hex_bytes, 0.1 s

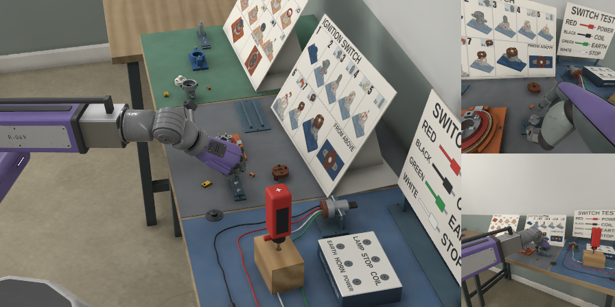R -28 1114 1492, 14 88 45, 95 0 -30, 15, tips 15 23 122, 15 72 123, 7 36 87, -9 31 78, -18 32 70. Base. Camera 1153, -2 58 81, 100 3 0

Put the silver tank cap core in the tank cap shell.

7FC7FF80A800800800D45800800800800800800800800800800800800800800800800800800
